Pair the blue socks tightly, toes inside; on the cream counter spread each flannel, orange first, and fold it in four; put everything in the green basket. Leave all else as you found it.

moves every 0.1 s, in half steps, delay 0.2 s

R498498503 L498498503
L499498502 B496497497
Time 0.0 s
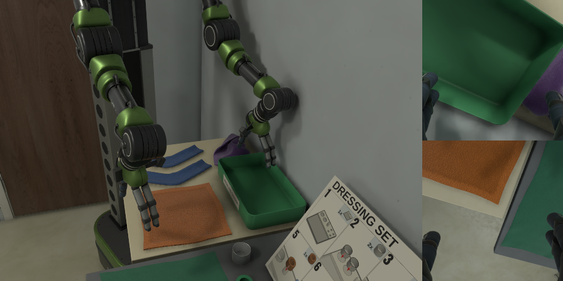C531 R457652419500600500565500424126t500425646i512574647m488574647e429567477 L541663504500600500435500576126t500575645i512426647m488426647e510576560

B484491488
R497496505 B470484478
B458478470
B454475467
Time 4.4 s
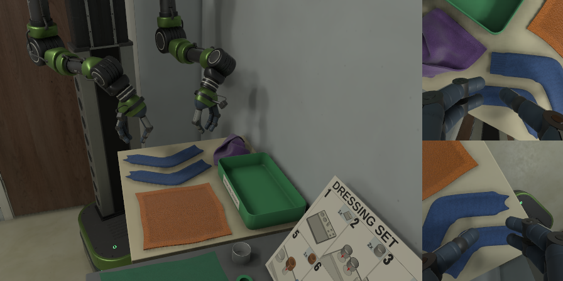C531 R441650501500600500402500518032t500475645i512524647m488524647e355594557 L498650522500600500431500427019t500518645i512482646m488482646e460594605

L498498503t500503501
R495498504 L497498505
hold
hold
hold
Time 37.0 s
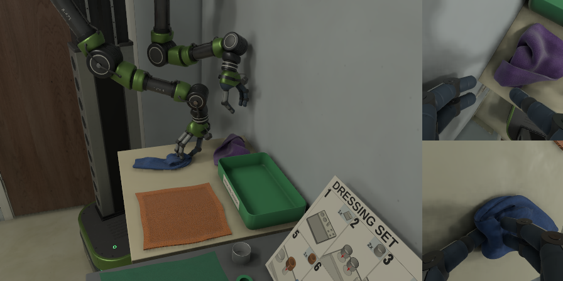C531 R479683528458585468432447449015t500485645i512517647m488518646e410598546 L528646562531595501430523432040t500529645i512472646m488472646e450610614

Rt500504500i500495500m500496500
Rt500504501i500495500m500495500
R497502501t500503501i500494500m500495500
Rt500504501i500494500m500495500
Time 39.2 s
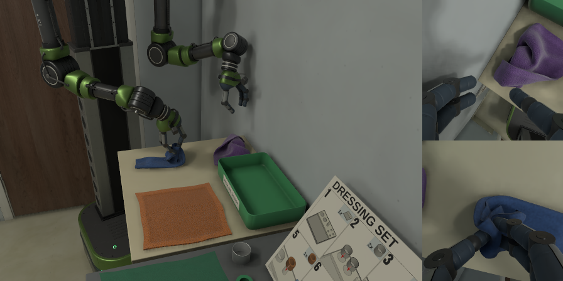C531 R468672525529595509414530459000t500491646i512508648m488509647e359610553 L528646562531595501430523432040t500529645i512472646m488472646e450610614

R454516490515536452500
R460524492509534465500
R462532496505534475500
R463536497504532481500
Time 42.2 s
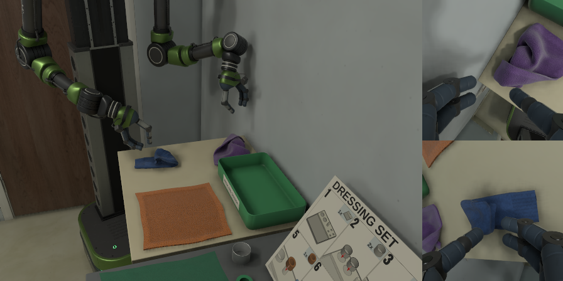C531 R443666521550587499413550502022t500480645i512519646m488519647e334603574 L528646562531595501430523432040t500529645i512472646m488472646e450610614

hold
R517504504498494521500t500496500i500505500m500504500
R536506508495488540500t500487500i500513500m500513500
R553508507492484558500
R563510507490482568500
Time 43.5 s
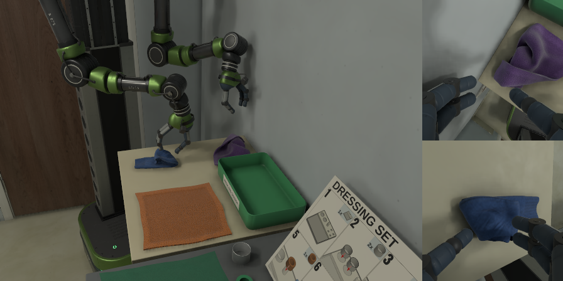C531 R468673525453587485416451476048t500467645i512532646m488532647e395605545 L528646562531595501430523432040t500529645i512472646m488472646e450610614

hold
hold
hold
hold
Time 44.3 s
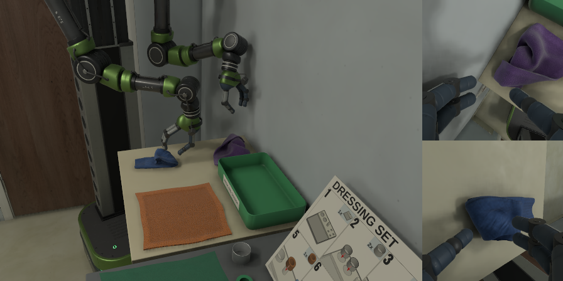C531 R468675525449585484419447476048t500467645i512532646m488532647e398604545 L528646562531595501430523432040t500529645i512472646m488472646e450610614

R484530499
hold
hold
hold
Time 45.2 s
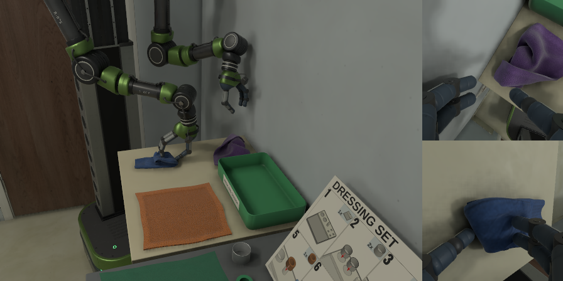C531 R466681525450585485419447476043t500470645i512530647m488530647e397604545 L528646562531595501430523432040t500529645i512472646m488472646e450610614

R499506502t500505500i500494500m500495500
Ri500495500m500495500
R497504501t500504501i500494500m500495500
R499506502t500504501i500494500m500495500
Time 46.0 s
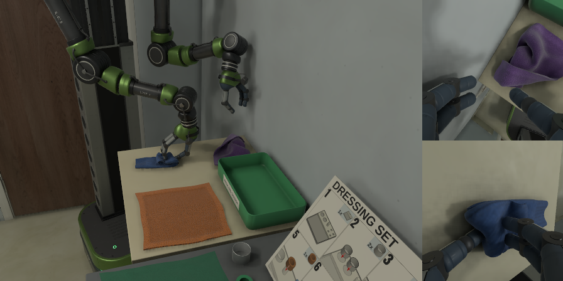C531 R466683525449585484419447476018t500484645i512518647m488520647e398603544 L528646562531595501430523432040t500529645i512472646m488472646e450610614

R499506502t500504500i500494499m500494499
Rt500504501i500494500
Rt500504500m500494499
R496504499t500499500i500493499m500498499
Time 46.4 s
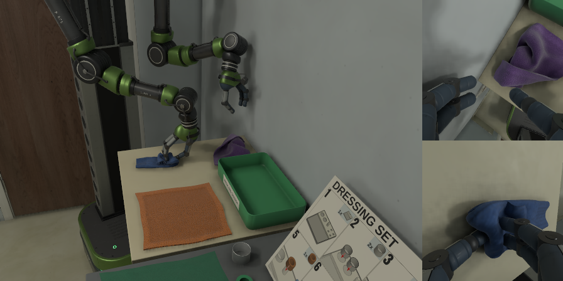C531 R467683525449585484419447476010t500489645i512515647m488517647e399603544 L528646562531595501430523432040t500529645i512472646m488472646e450610614

Rt500504498i500493497m500494498
Rt500508496i500490496m500491497
Rt500512495i500488495m500488496
hold
hold
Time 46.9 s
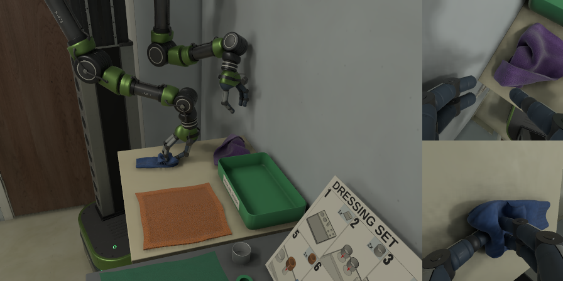C531 R467684525449585484419447476007t500491645i512514648m488516647e399603544 L528646562531595501430523432040t500529645i512472646m488472646e450610614

R497498501502500497500
R491480499506500480500
R482458495513500460500
R471442492516500445500
R464438492518500438500
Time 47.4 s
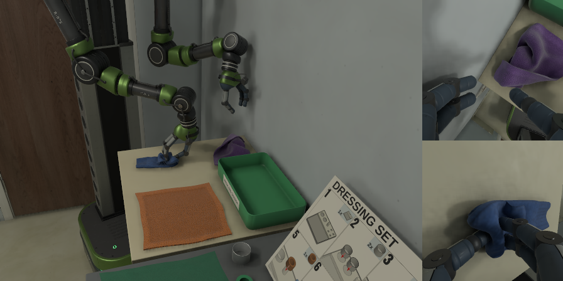C531 R466681525457589487414455474006t500491645i512514647m488515647e392606545 L528646562531595501430523432040t500529645i512472646m488472646e450610614

R455448491520502429500
R446460490521504423500
R437472489520506417500
R433482488523508414500
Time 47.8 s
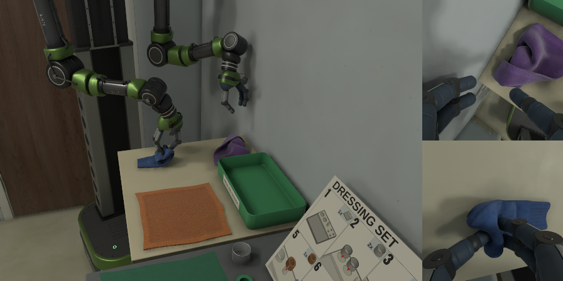C531 R460673523496600499404495472006t500491645i512513647m488515647e365610550 L528646562531595501430523432040t500529645i512472646m488472646e450610614

R431490487521510415500
R432498485520510421500
R441506487513510434500
R450516488509510448500
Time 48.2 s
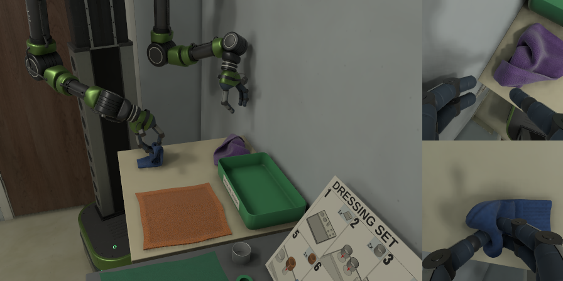C531 R450671522543590512413544479005t500491645i512512647m488514646e346608565 L528646562531595501430523432040t500529645i512472646m488472646e450610614

R458524491506510463500
R461532493505508475500
R465536495504506481500
R467536495501506484500
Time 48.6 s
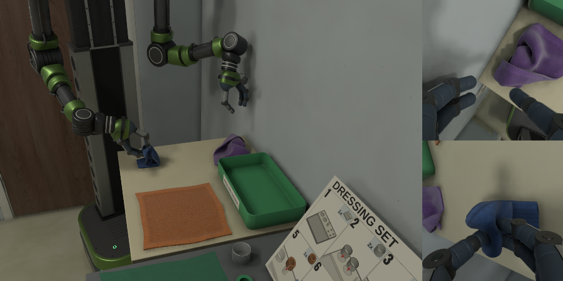C531 R442674520565575513427566486005t500491645i512512647m488514646e347606573 L528646562531595501430523432040t500529645i512472646m488472646e450610614

R476526496
R487514498501502496500
hold
R499500502
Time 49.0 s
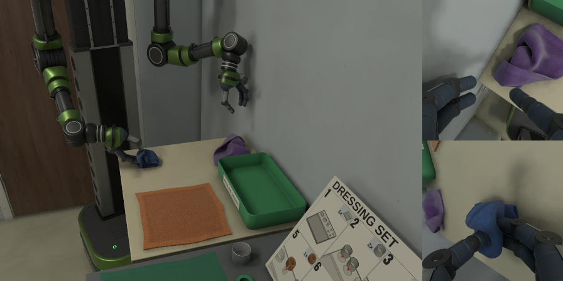C531 R438679519571570511431572488005t500491645i512512647m488514646e350607574 L528646562531595501430523432040t500529645i512472646m488472646e450610614

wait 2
R499498502t500506497i500495498m500495498
R499496502t500496499i500502499m500502499
Rt500489500i500508500m500507500
R497494501t500488501i500509500m500508501
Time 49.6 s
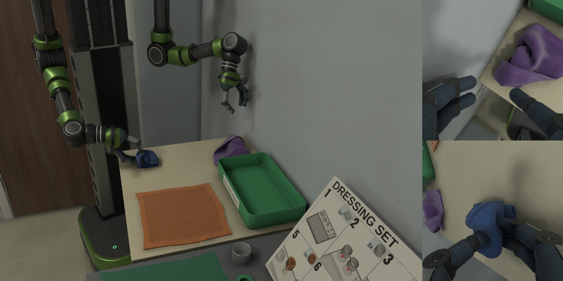C531 R438679519571570512431572489006t500489645i512512647m488514646e350607574 L528646562531595501430523432040t500529645i512472646m488472646e450610614

R484494499501500503500t500489501i500509500
R469494496500500507500t500495500i500504500
R456496494498500511500t500499500m500501500
R453492495497500515500
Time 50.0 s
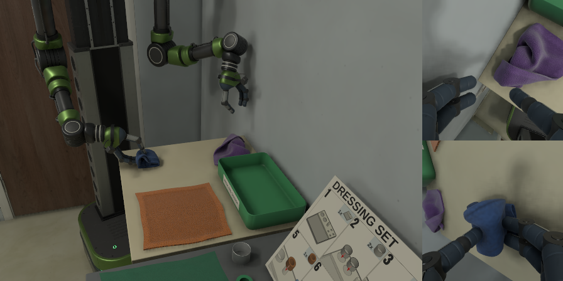C531 R436678519570571512430571489027t500477646i512521646m488521647e350606575 L528646562531595501430523432040t500529645i512472646m488472646e450610614

R460472495496500524500
R471446497495500533500
R482420498493500542500
R488410499491500545500
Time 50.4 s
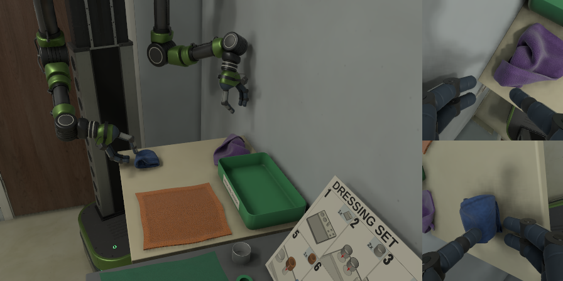C531 R429674518560579510422561487026t500478645i512522646m488521647e350604581 L528646562531595501430523432040t500529645i512472646m488472646e450610614

R493428500494500534500
R496460499
hold
hold
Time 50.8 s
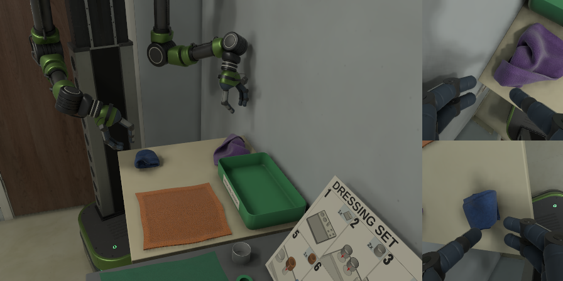C531 R427662517542591507411542485026t500478646i512522646m488521647e344603583 L528646562531595501430523432040t500529645i512472646m488472646e450610614

hold
R515504471499502504500t500492500i500507500m500508500 L469510471501508503500t500501500i500499500m500499500
R529506443498502511500 L439520441503516507500
R542508417497502515500 L414530417503522509500
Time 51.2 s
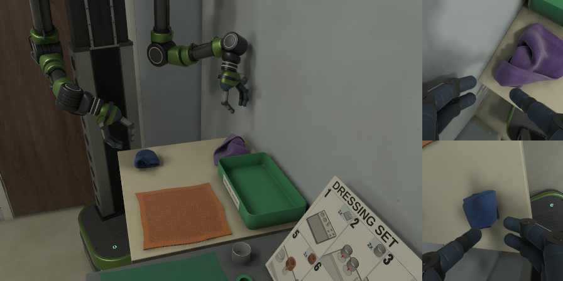C531 R427662517541591507410542485028t500477646i512522646m488522647e344603582 L527646561531595501430523433040t500529645i512472647m488472646e450610614

R544508411499502516500 L409532409504524512500
R544508411499502516500 L408534408504524512500
R543506413497504515500i500501500 L408532411503524514500
R543502413497502515500 L408532411501524513500
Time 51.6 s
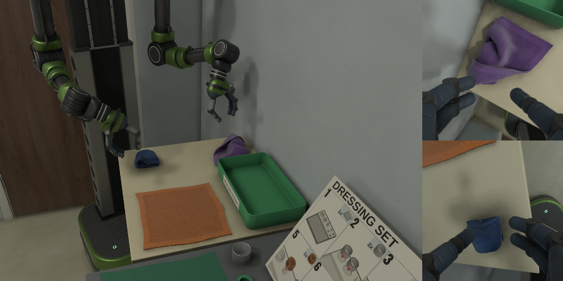C531 R435664502533594506407533486041t500470646i512528646m488529647e352608568 L512652546525597500420520444042t500530645i512471647m488472646e451610615

R541502414497502515500 L407530412501524513500
R543502413496502517500 L408530411501524513500
R544502414496504517500 L408530411502524511500
R544502414497504515500 L408532411501524513500
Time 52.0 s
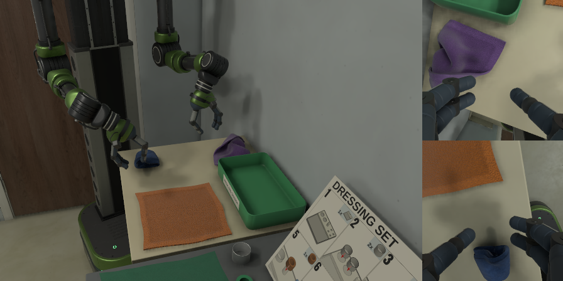C531 R442665486524597504404524487042t500470646i512529646m488529647e362610553 L496657531518598499412516456042t500530645i512471647m488472646e456610611

R544504414499502516500 L408532411503524514500
R541506414499502516500 L408530411503524514500
R543508416497502515500 L408530411504524512500
R541512414497502515500 L407530410501524513500
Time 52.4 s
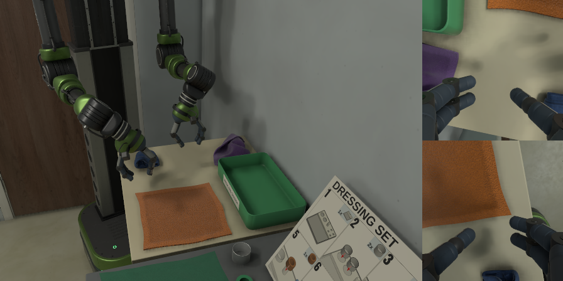C531 R450666471514599503402514488042t500470646i512529646m488529647e373609537 L481663515511599499405510469042t500530645i512471647m488472646e460610601

R543516413496502517500 L408530411501522513500
R543520413496502517500 L408530411501522513500
R541522419497502515500 L415528415502522511500
R528516444 L440518442502516508500
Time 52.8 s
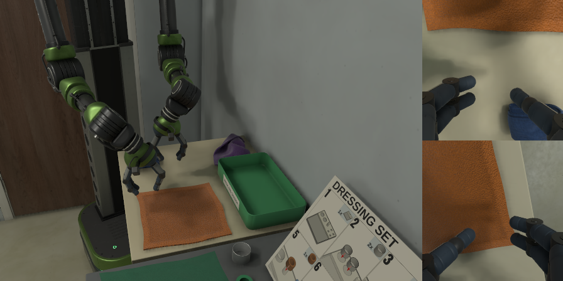C531 R457669456504600501401504489042t500470646i512529646m488529647e385603522 L465669499504600500402504483042t500530645i512471647m488472646e461607587

L469508471
hold
R499496504497500501500
hold
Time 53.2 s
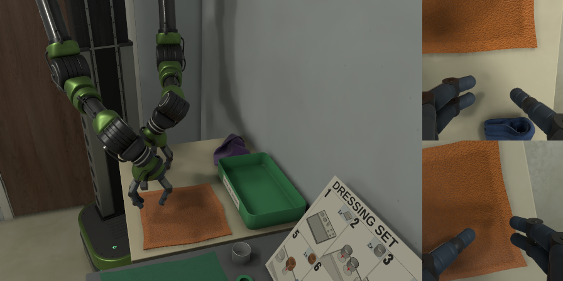C531 R461672448500600501401500490042t500470646i512529646m488529647e392598514 L457672491501600501400501490042t500530645i512471647m488472646e461604578

hold
hold
hold
hold
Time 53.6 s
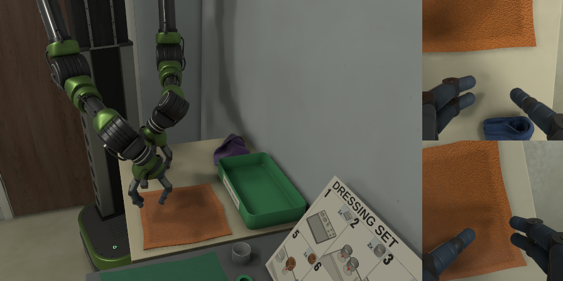C531 R461671448500600500401500490042t500470646i512529646m488529647e392598514 L457671492500600501401500490042t500530645i512471647m488472646e461604578

L501498503
hold
hold
hold
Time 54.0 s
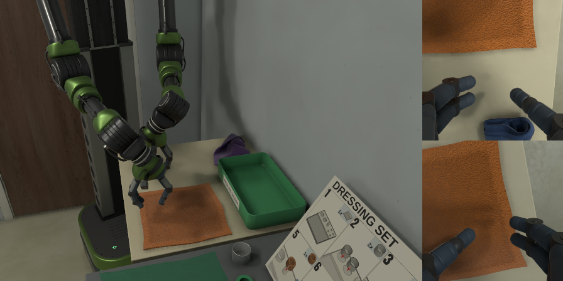C531 R461671448500600500401500490042t500470646i512529646m488529647e392598514 L457671491500600501401500490042t500530645i512471647m488472646e461604578

hold
B503498504
B513493513
L500500500 B526486526
B537481537
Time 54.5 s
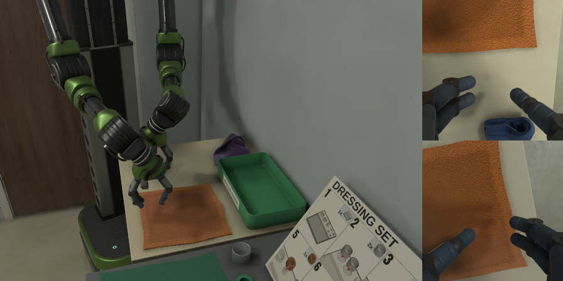C531 R462671448500600500401500489042t500470646i512529646m488529647e393598512 L458671491500600500401500489042t500530645i512471647m488472646e462604577

B543478543
B543478543
B536481537
B524487526
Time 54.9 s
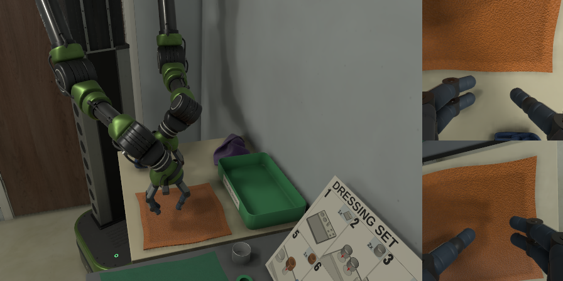C531 R480672438500600500402500479042t500470646i512529646m488529647e405598493 L471672480500600501402500479042t500530645i512471647m488472646e466604565

B510495511
hold
hold
hold
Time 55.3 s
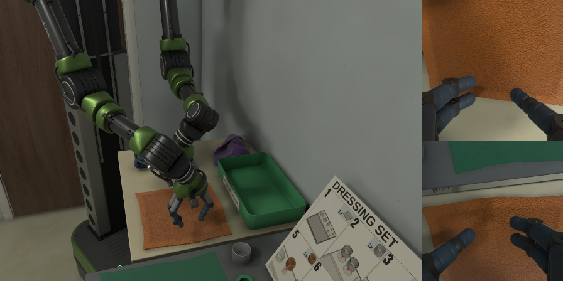C531 R490672433499600500404500472042t500470646i512529646m488529647e410599487 L479672475500600501404500473042t500530645i512471647m488472646e468605562

hold
hold
hold
hold
